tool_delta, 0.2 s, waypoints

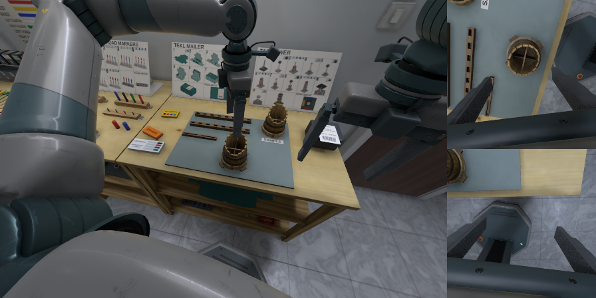R 249 276 193, 0 100 0, 93 0 -38, 128. L 31 312 389, 1 100 0, 14 0 -99, 112. Base. Camera 521, 0 76 65, 100 0 0

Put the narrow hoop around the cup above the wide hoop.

R500499500500500500500 L450460487500500500500 B500500500
